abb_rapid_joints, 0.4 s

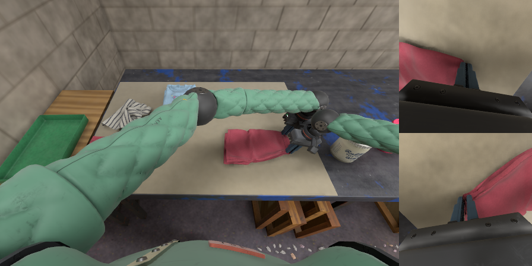R joints 51 77 -78 119 77 -62 46, 565 -419 842, 2 22 -98, 8 97 22, 8. L joints 70 -22 -97 53 71 -91 -106, 672 -430 839, 2 22 -98, -8 -97 -22, 3. Torso joints 769. Base. Head 0 52. Camera 136 -10 1521, 62 0 -79, 0 -100 -1
T_ROB_R: MoveAbsJ [50.6,77.1,-78.1,119.1,77.5,-61.8,45.6], vmax, fine, tool0;
T_ROB_R: g_MoveTo 8.3;
T_ROB_L: MoveAbsJ [70.1,-22.2,-97.1,53.4,70.9,-91.4,-106.0], vmax, fine, tool0;
T_ROB_L: g_MoveTo 3.2;
Set_torso [768.6];
Set_base [0.0,0.0,0.0];
Set_head [0.0,51.5];

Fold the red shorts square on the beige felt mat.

T_ROB_R: MoveAbsJ [50.4,76.8,-78.2,119.1,77.6,-61.7,45.7], vmax, fine, tool0;
T_ROB_R: g_MoveTo 6.7;
T_ROB_L: MoveAbsJ [69.9,-21.8,-96.8,54.1,70.3,-91.9,-105.7], vmax, fine, tool0;
T_ROB_L: g_MoveTo 5.6;
